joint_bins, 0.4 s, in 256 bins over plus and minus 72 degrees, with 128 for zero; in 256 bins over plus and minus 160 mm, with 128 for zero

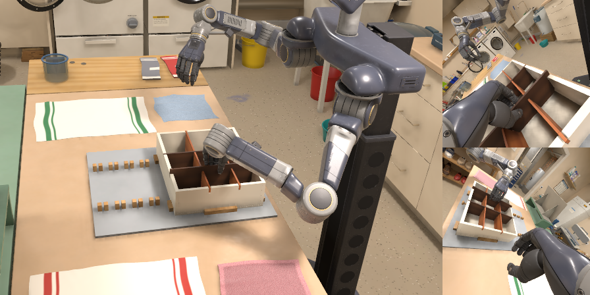R joints 87 83 -71 99 117 -78 -49, 420 -316 212, 11 10 -99, 50 86 14, 26, tips 15 26 124, 21 67 126, 3 67 125, -12 67 122, -28 69 110. L joints 44 58 -69 91 99 -88 -65, 417 78 95, -2 -16 -99, 29 94 -16, 0, tips 16 -42 123, 21 -57 125, 2 -52 124, -12 -49 121, -27 -52 110. Torso joints 604. Base. Camera 831 1412 1007, -25 -82 -51, -96 26 7

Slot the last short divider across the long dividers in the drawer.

128 128 128 128 128 128 128 70 128 128 128 128 128 128 128 128 128 128 128 128 128 128 128 128 125 126 127 126 129 125 0 128 128 128 128 128 128 128 128 128 128 128 128 128 128 128 128 128 128 128
